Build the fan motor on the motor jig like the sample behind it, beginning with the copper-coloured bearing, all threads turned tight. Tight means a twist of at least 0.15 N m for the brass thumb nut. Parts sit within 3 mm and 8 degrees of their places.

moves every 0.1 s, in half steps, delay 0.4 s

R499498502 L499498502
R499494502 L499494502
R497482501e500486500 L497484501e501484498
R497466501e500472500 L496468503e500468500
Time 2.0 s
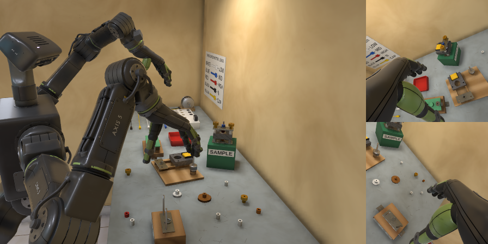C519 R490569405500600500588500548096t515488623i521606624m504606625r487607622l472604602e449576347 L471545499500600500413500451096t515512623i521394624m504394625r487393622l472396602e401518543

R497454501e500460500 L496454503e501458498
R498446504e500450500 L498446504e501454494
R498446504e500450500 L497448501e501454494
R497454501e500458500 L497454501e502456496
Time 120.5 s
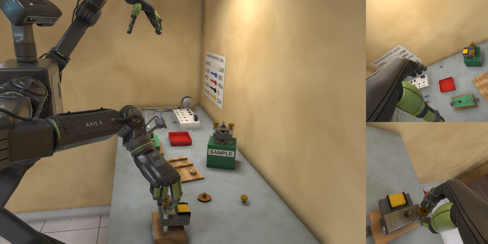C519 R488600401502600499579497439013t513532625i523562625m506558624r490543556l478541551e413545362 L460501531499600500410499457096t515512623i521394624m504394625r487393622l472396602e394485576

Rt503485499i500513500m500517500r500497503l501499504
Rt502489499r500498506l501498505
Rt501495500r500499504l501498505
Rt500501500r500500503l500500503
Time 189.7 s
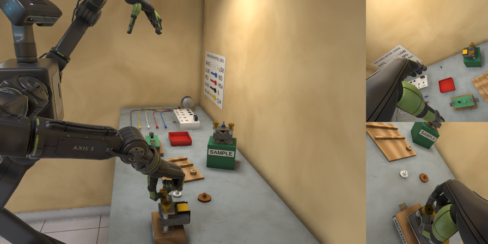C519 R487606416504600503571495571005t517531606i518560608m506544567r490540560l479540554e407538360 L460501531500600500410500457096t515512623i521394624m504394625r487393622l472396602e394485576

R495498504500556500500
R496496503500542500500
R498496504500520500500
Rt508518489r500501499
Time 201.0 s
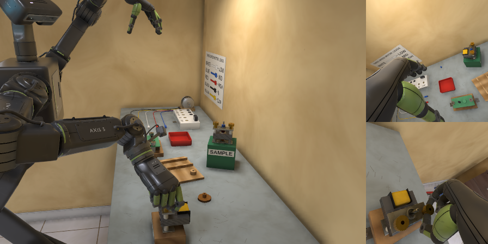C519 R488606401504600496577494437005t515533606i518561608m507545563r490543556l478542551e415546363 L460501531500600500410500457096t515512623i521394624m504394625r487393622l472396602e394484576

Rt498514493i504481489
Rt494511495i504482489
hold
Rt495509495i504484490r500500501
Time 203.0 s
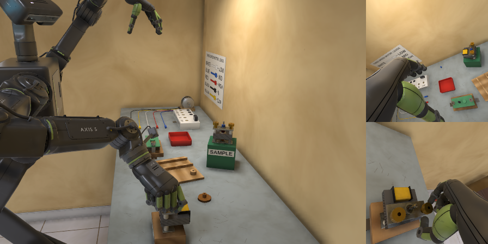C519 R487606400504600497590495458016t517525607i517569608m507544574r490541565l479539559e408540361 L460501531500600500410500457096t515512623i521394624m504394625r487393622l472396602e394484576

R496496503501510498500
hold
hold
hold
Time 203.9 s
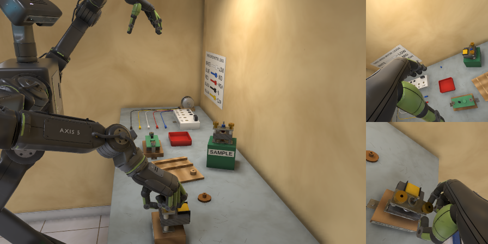C519 R488606400506600500600494497016t517525607i517569608m507544574r490540566l479539559e400534360 L460501531500600500410500457096t515512623i521394624m504394625r487393622l472396602e394485576

R503498504
hold
hold
R497496501500504500500
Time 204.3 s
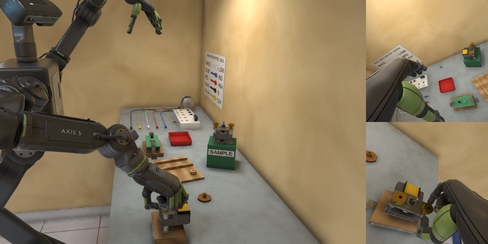C519 R489606400505600499600495496016t517525607i517569608m507544574r490540566l479539559e401534360 L460501531500600500410500457096t515512623i521394624m504394625r487393622l472396602e394485576

R496496503500508500500
hold
hold
hold
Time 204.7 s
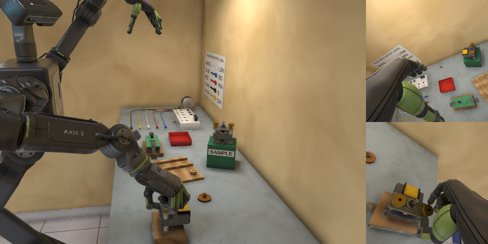C519 R489606400505600499600495495016t517525607i517569608m507544574r490540566l479539559e402535360 L460501531500600500410500457096t515512623i521394624m504394625r487393622l472396602e394485576

Rt500505500i500495500
hold
Ri500495500
Rt500498500i501495500
Ri501495500
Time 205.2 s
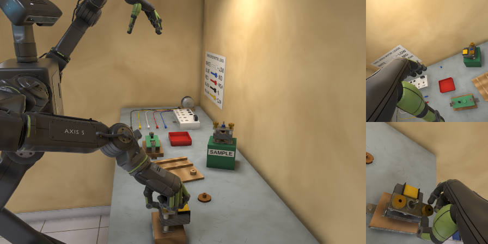C519 R489606400505600499599495491016t517525607i517569608m507544574r490540566l479539559e402535360 L460501531500600500410500457096t515512623i521394624m504394625r487393622l472396602e394485576

Ri501495500
Rt500503498i500497498
Rt501512495i502490494m500500498r500501498l500500498
Rt502519491i503484489m500500497r500500497
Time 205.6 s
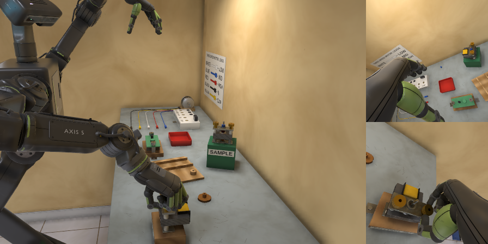C519 R489606400505600499599495491010t517529607i518563608m507544574r490540566l479539559e402535360 L460501531500600500410500457096t515512623i521394624m504394625r487393622l472396602e394485576

Rt502519491i504483489m500500497l501500497
Rt502520491i503481489m500500497r500500497
R499494502m500500497r500500497l501501497
Rm500500497
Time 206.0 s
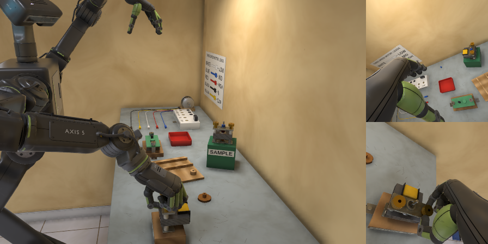C519 R489606400505600499599495491008t517529606i518560607m507544573r490540566l479539559e402535360 L460501531500600500410499457096t515512623i521394624m504394625r487393622l472396602e394485576

Ri504480488m500500497r500500497l500500498
Rt503519489m500500497l500500498
R499498502500514500500
R499498502500538500500m500500497r500501498l500501498
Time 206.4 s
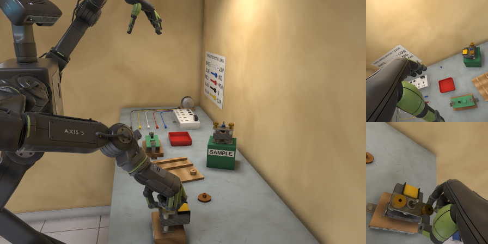C519 R489606400505600499599495491005t517531606i518560608m507544569r490540562l479539556e402535360 L460501531500600500410500457096t515512623i521394624m504394625r487393622l472396602e394485576

R499498502500556500500
R499498502498562499500
R498498499498550499500i504481487m500501498r499501498l500501499
hold
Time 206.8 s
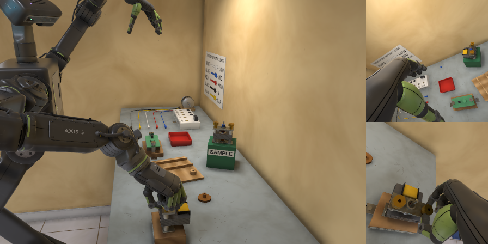C519 R489606400505600499599495488005t517531607i518560608m507544566r490540559l479540553e403536360 L460501531500600500410500457096t515512623i521394624m504394625r487393622l472396602e394485576

R500496504500506500500
Ri504482488r500502499
hold
R502498505500514500500
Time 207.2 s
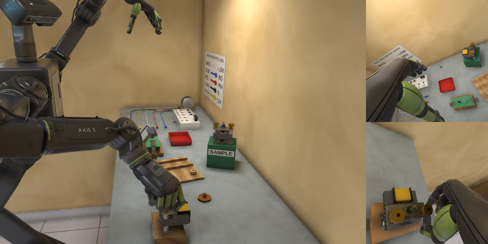C519 R488606400505600497587494451004t514532606i518559608m507544563r490541557l479541552e410542361 L460501531500600500410500457096t515512623i521394624m504394625r487393622l472396602e394485576

R502498505500536500500
R502496505500538500500
hold
R502496505498506499500t510518489i504482489
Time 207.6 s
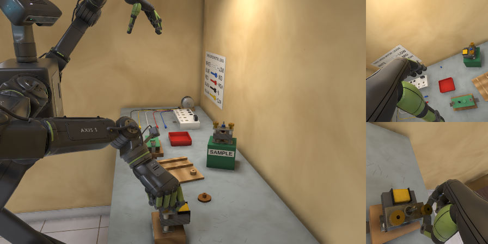C519 R488606400505600497585494448004t514532606i518559607m507545562r490543556l478542551e411542361 L460501531500600500410500457096t515512623i521394624m504394625r487393622l472396602e394485576

R503496506498502499500
hold
hold
Rt504509496i502491496
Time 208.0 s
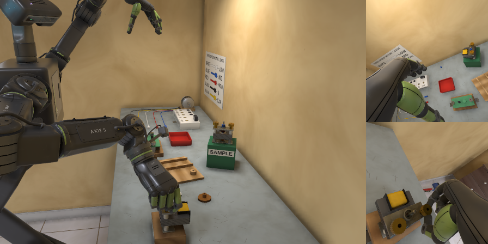C519 R488606399504600496573494432003t513533606i518558607m507545562r490543556l478542551e416547363 L459501530500600500410500457096t515512623i521394624m504394625r487393622l472396602e394485576

Rt499500500i500499500
Rt500497501i500502500
Rt500496500i499503499
Rt502492499i499508499m500499503r500499502l500499502
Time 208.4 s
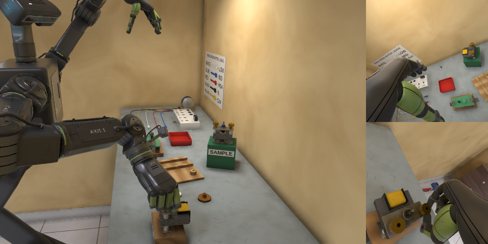C519 R487606399505600496573494432002t515533606i518558607m507545562r490543556l478542551e416547363 L459501530500600500410500457096t515512623i521394624m504394625r487393622l472396602e394485576

Rt504492499i499509499m500499506r500496503l500499504
Rt505493499m500500507r500499505l500499503
Rt503499499i500502500m500500506r500499503l501499505
R496484503t501502500m499500506r500501505
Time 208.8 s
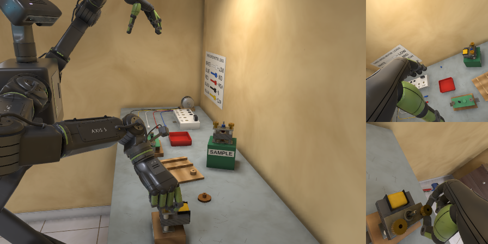C519 R488606400505600496573493432009t512529607i518561608m507545562r490543556l478542551e416547363 L459501531500600500410500457096t515512623i521394624m504394625r487393622l472396602e394485576

R496458503t500503500l501499504
R497442501m500500503r500501503
R497446501r500500502
R496464503l500500501
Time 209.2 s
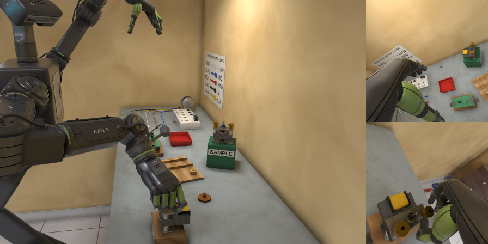C519 R489606400505600496573494432019t517523606i517569607m507544570r490541561l478540556e417547363 L460501531500600500410499457096t515512623i521394624m504394625r487393622l472396602e394485576

R497482501
Rr500499501
hold
hold
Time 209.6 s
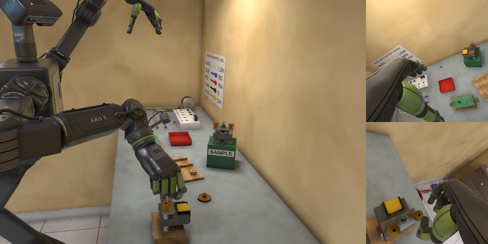C519 R489595400505600496573494432016t517525606i517569607m506544574r490541565l479539559e416546363 L460501531500600500410500457096t515512623i521394624m504394625r487393622l472396602e394485576

B501503503
B503512511
B507526522
R498494512 B510539533
B512549541
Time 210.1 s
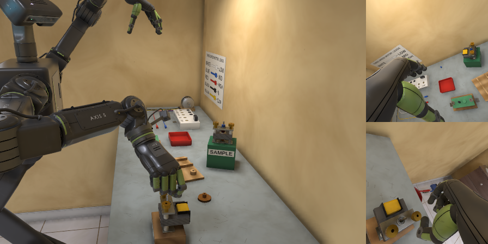C519 R489594400505600496573494432016t517525606i517569607m506544574r490540566l479539560e416546363 L460501531500600500410499457096t515512623i521394624m504394625r487393622l472396602e394485576

B514556548
B515560552
B514560552
B513558549
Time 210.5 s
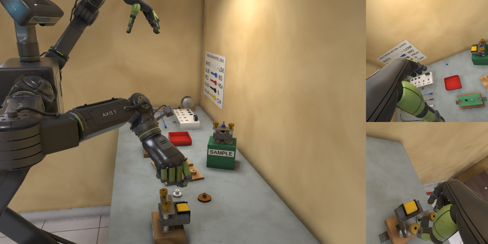C519 R493595416505600497577494436016t517525606i517569607m506544574r490540566l479539560e423546376 L456500545500600500412500452096t515512623i521394624m504394625r487393622l472396602e388485589

B512551544
B511543537
B508531528
B505518516
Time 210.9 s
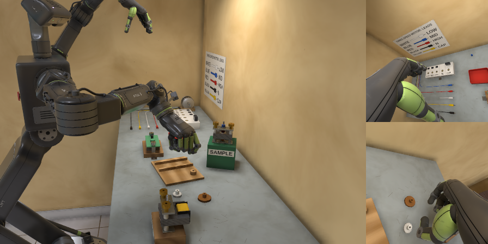C519 R500594464505600497585494448016t517525606i517569607m506544574r490540566l479539560e436546412 L445501586499600499420499440096t515512623i521394624m504394625r487393622l472396602e371485616

hold
hold
hold
hold
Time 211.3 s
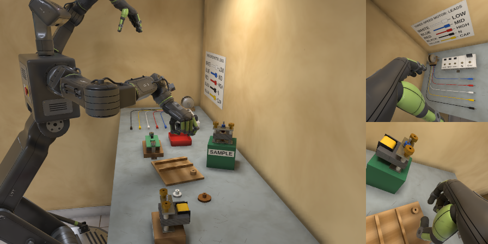C519 R499594499506600497591493458016t517525606i517569607m506544574r490540566l479539560e442546440 L431501614500600499428499431096t515512623i521394624m504394625r487393622l472396602e355485635

hold
hold
hold
hold
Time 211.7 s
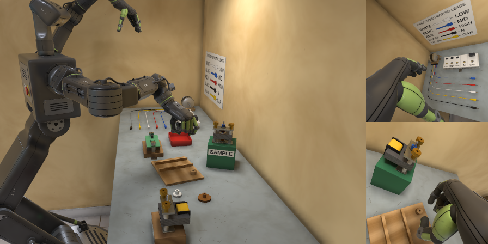C519 R500595500505600498591494459016t517525606i517569607m506544574r490540566l479539560e443545442 L431501614500600500428500430096t515512623i521394624m504394625r487393622l472396602e354485636

hold
hold
Rt500500501i500501502
Rt500496507i498506509
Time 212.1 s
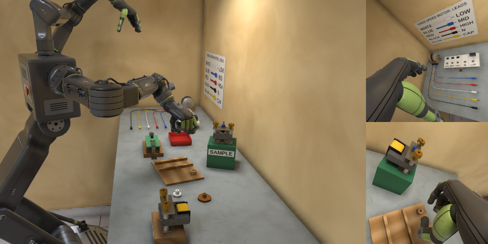C519 R500594502506600497591494459016t517525606i517569607m506544574r490540566l479539560e443546442 L430501616500600499428499430096t515512623i521394624m504394625r487393622l472396602e354485637

Rt501484516i497519517
Rt501473516i498530514
Rt498469510i500526507
Rt498478502
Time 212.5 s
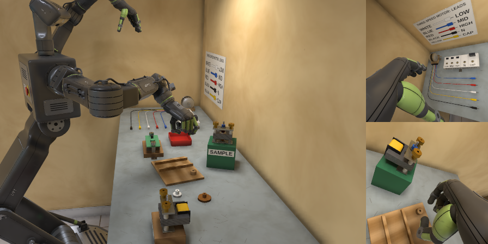C519 R500595501506600498591494459016t517525606i517569608m506544574r490540566l479539560e443546442 L430501615500600500428500430096t515512623i521394624m504394625r487393622l472396602e354485637

Rt498488499i501507499
Rt499495499
hold
hold
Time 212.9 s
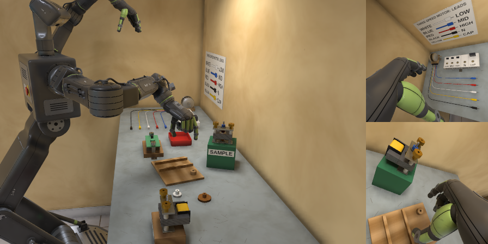C519 R500594501506600498591494459056t518500624i515599625m506544574r490540566l479539560e443546442 L430501615500600500428499430096t515512623i521394624m504394625r487393622l472396602e354485637

R498504537500494500500t500509501i500491501
R500510575500488500500t500512501i500489501
R506516601500482500500t500515501i500487501
R511516609500478500500t500513500i500487500 L498500504
R513518612500474500500t499513500i499486500
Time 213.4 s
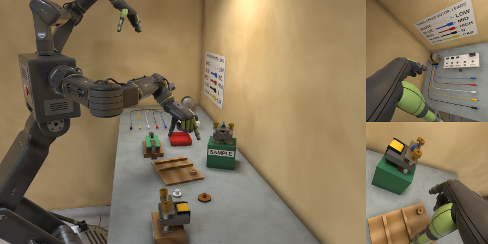C519 R500595501506600497591494459071t515488623i515605624m506544574r490540566l479539560e443546442 L430501615500600500428500430096t515512623i521394624m504394625r487393622l472396602e354485637

R517518610500472500500t499513500i499488500
R522518608500468500500t500513500i500487500
R531518606501466498500t500511500i500488500e531528572
R540520602503466499500t500509500i500490500e528518570
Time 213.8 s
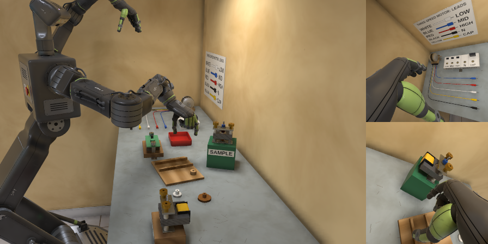C519 R502598523505600498596495473045t515505624i515588625m506544574r490540566l479539560e455557454 L431501615500600500428500430096t515512623i521394624m504394625r487393622l472396602e354485637

R549518598503468499500t500507500i500495500
R557518595500468500500t500502500i500497500
R563518592500468500500i500499500
R569520586503470499500t501505499i501493499l500500499
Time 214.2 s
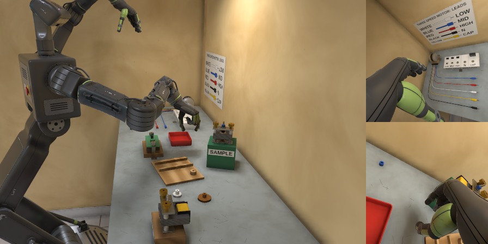C519 R508603547505600499600495496023t515520624i515572625m507544574r490540566l479539560e463566471 L430501615500600500428500430096t515512623i521394624m504394625r487393622l472396602e354485637

R574524582503472499500t501500500i500499500l501500500
R572530572501476498500t501507499i501494499m500500499r500500499l500500499e506500584
R565536564501480498500t500499500i500503500m500500501r500500501l500500501e502498583
R546538541502486496500i499503500
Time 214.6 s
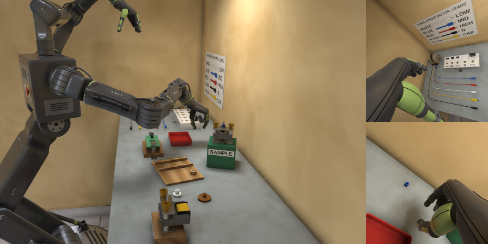C519 R521608567504600500598497520017t515524624i515568625m507544574r490540566l479539560e468569488 L430501615500600500428500430096t515512623i521394624m504394625r487393622l472396602e354485636

R525538521502490496500t499498501m500500501r500500501
R511522504
R503506499
Rl500500499
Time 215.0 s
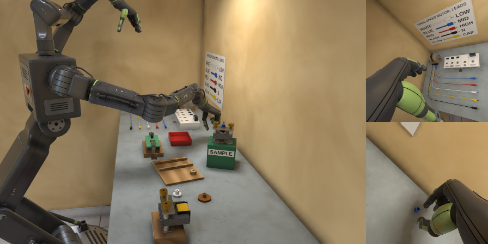C519 R535616582503600501593497536012t516527624i516565625m507544574r490540566l479539560e469569506 L430501615500600500428500430096t515512623i521394624m504394625r487393622l472396602e354485636

hold
hold
Re504486500
Re507476499
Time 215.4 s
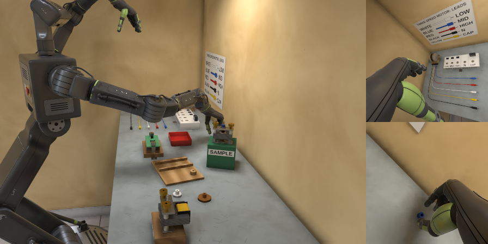C519 R538620584504600501592496539015t515526625i515568625m507544575r490540566l478539560e469571511 L430501615500600500428500430096t515512623i521394624m504394625r487393622l472396602e354485636

Re509470500
Re507470499
R496498498e508472502
Re505476503
hold
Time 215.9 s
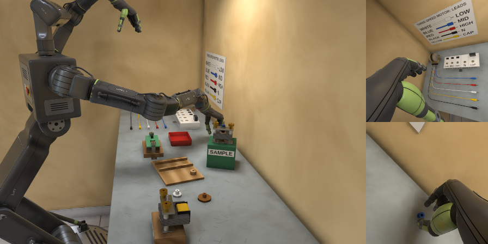C519 R538620584504600501592495539015t515526625i515568625m507544575r490540566l478539559e469568510 L430501615500600500428499430096t515512623i521394624m504394625r487393622l472396602e354485636

hold
hold
hold
R504508493499500502500
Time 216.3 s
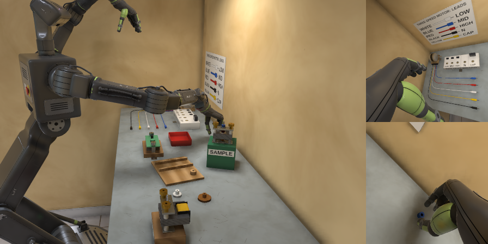C519 R538620584504600501592495539015t515526625i515568625m507544575r490540566l478539559e471562510 L430501615500600500428500430096t515512623i521394624m504394625r487393622l472396602e354485637

R509520489
R505526491
R499524497502500501500
R497514501
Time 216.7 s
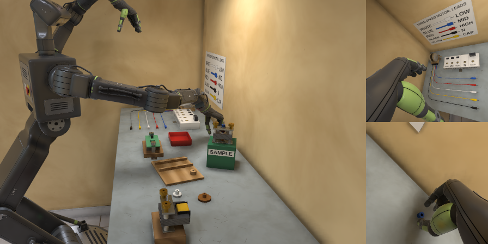C519 R538620584504600502592496539015t515526625i515568625m507544575r490540566l478539559e471562510 L430501615500600500428500430096t515512623i521394624m504394625r487393622l472396602e354485637

hold
hold
hold
Rt501506500i500496501
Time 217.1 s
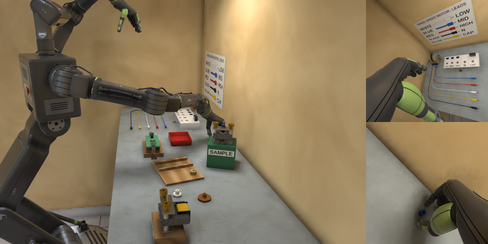C519 R539626582503600502592497539015t515526625i515568625m507544575r490540566l478539559e470564511 L430501615500600500428500430096t515512623i521394624m504394625r487393622l472396602e354485637

hold
Rt501506500i501495500
Rt500506500i501493500
Rt500506500i501493500
Rt500506500i500494500
